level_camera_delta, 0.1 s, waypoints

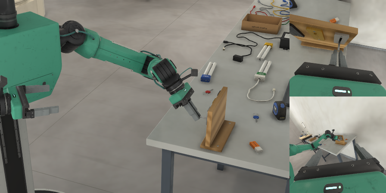R -287 673 1292, 92 7 39, 38 13 -91, 110. L 196 868 1531, 58 77 -25, -39 -1 -92, 7. Base. Camera 1825, 0 46 89, 100 -1 0

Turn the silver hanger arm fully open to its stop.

R501500500 L500500500500500500511 B500500500
